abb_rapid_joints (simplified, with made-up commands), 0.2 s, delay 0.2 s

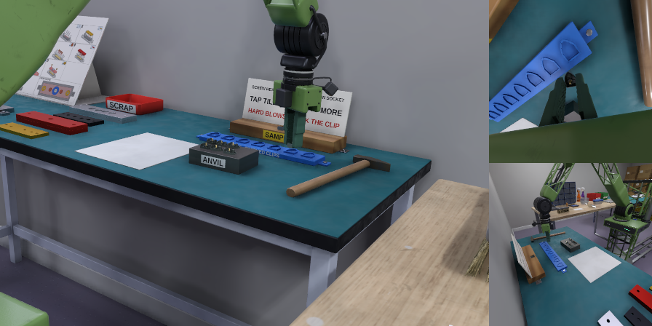R joints 5 44 97 0 40 23, 894 -75 36, 0 0 -100, -47 -88 0, 19. Torso joints 555. Camera -125 -510 338, 84 46 -30, 49 -87 5
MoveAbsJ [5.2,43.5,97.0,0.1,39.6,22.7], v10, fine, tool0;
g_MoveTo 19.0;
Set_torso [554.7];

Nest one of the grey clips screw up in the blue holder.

MoveAbsJ [6.3,45.4,93.6,0.2,40.9,5.5], v100, fine, tool0;
g_MoveTo 17.0;
